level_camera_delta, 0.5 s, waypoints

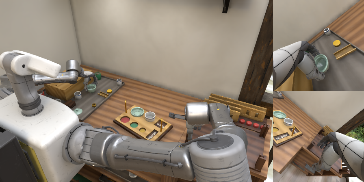R 229 690 667, 0 100 0, 41 0 91, 70, tips 12 8 134, 25 94 136, 6 94 135, -11 94 131. L -328 815 1237, 1 100 1, -51 2 -86, 65, tips 12 -8 134, 26 -89 135, 7 -89 135, -11 -44 71. Base. Camera 866, -1 57 82, 100 2 0

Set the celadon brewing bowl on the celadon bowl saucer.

R500500500500500500501t500499500m500500500r500500500 L502486498500500500483t501481498i499510499m500511498r500500495 B500500500
